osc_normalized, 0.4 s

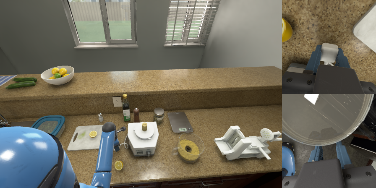R 190 -629 1136, 12 -42 -90, -29 -88 38, 33. L 424 376 960, 5 -4 -100, 58 82 0, 35. Base. Head 25 38. Camera 108 36 1768, 71 33 -62, 42 -91 0

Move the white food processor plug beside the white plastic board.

[0.000, 0.000, 0.000, 0.000, 0.000, 0.000, 0.97, 0.006, 0.000, -0.145, -0.004, 0.000, 0.017, 0.44, 0.000, 0.000, 0.000, 0.000, 0.000]
